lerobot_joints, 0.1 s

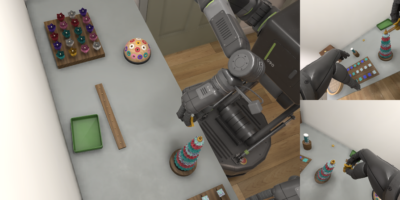R joints 134 12 -100 86 -96 85 -89, 562 3 262, 7 7 -100, 95 -30 5, 3, tips 15 38 124, 24 57 125, 6 55 125, -10 42 56, -22 42 51. L joints 117 57 -70 95 89 -88 29, 534 277 293, -2 -8 -100, -98 20 0, 96, tips 15 12 123, 21 -106 124, 4 -106 125, -13 -107 122, -28 -104 102. Torso joints 184. Camera 901 168 978, -34 -34 -88, -82 56 9
{"right_j1.pos": 133.9, "right_j2.pos": 12.3, "right_j3.pos": -100.3, "right_j4.pos": 85.8, "right_j5.pos": -96.2, "right_j6.pos": 85.5, "right_j7.pos": -88.7, "right_grip.pos": 3, "right_thumb_x.pos": 15.2, "right_thumb_y.pos": 37.6, "right_thumb_z.pos": 124.1, "right_index_x.pos": 23.6, "right_index_y.pos": 56.6, "right_index_z.pos": 125.2, "right_middle_x.pos": 6.0, "right_middle_y.pos": 55.3, "right_middle_z.pos": 125.3, "right_ring_x.pos": -10.4, "right_ring_y.pos": 42.0, "right_ring_z.pos": 56.1, "right_little_x.pos": -22.0, "right_little_y.pos": 41.9, "right_little_z.pos": 51.1, "left_j1.pos": 116.8, "left_j2.pos": 56.9, "left_j3.pos": -70.5, "left_j4.pos": 94.6, "left_j5.pos": 89.1, "left_j6.pos": -88.3, "left_j7.pos": 29.3, "left_grip.pos": 100, "left_thumb_x.pos": 15.1, "left_thumb_y.pos": 12.0, "left_thumb_z.pos": 123.1, "left_index_x.pos": 21.1, "left_index_y.pos": -105.6, "left_index_z.pos": 124.2, "left_middle_x.pos": 4.0, "left_middle_y.pos": -106.2, "left_middle_z.pos": 125.3, "left_ring_x.pos": -12.5, "left_ring_y.pos": -106.9, "left_ring_z.pos": 121.5, "left_little_x.pos": -28.1, "left_little_y.pos": -104.4, "left_little_z.pos": 102.2, "t1.pos": 183.5}

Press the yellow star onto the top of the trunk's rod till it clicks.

{"right_j1.pos": 135.7, "right_j2.pos": 8.3, "right_j3.pos": -96.7, "right_j4.pos": 76.7, "right_j5.pos": -93.3, "right_j6.pos": 85.8, "right_j7.pos": -98.7, "right_grip.pos": 0, "right_thumb_x.pos": 16.2, "right_thumb_y.pos": 49.1, "right_thumb_z.pos": 120.1, "right_index_x.pos": 22.5, "right_index_y.pos": 50.9, "right_index_z.pos": 123.3, "right_middle_x.pos": 5.6, "right_middle_y.pos": 49.4, "right_middle_z.pos": 122.4, "right_ring_x.pos": -10.1, "right_ring_y.pos": 41.5, "right_ring_z.pos": 56.5, "right_little_x.pos": -21.6, "right_little_y.pos": 41.9, "right_little_z.pos": 51.0, "left_j1.pos": 116.8, "left_j2.pos": 56.9, "left_j3.pos": -70.5, "left_j4.pos": 94.6, "left_j5.pos": 89.1, "left_j6.pos": -88.2, "left_j7.pos": 29.2, "left_grip.pos": 100, "left_thumb_x.pos": 15.1, "left_thumb_y.pos": 12.0, "left_thumb_z.pos": 123.1, "left_index_x.pos": 21.1, "left_index_y.pos": -105.6, "left_index_z.pos": 124.2, "left_middle_x.pos": 4.0, "left_middle_y.pos": -106.2, "left_middle_z.pos": 125.3, "left_ring_x.pos": -12.5, "left_ring_y.pos": -106.9, "left_ring_z.pos": 121.5, "left_little_x.pos": -28.1, "left_little_y.pos": -104.4, "left_little_z.pos": 102.2, "t1.pos": 183.5}
